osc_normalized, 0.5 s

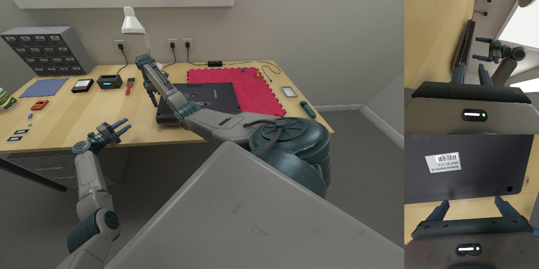R 755 -406 851, -4 -2 -100, -68 73 1, 110. L 723 -179 841, 12 -99 -6, 12 -5 99, 33. Camera 106 -58 1375, 41 -47 -78, -76 -66 0

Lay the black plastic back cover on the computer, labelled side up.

[0.057, 0.050, -0.365, -0.067, 0.035, -0.007, -1.00, 0.000, -0.001, 0.000, 0.000, 0.000, 0.000, 0.41]
